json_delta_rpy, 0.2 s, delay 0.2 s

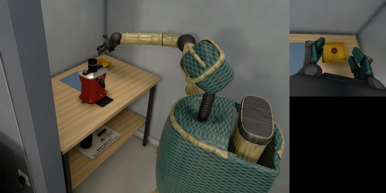R 892 -745 170, 62 -39 -68, -53 -85 0, 80. Base. Camera 58 810 991, 24 -79 -57, -93 -35 10

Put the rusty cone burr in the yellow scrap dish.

{"arm": {"position": {"x": -0.4, "y": 0.3, "z": 1.0}}}
